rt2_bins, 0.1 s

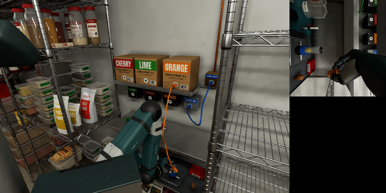R 274 -406 733, -7 -78 -62, 88 -34 32, 13, tips 16 30 124, 24 56 125, 6 60 125. Base. Camera -401 -65 1513, 90 -24 -37, -28 -96 -4

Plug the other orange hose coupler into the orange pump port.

0 122 123 136 113 132 127 254 128 128 128 128 128 128 128 128 128 128 128 128
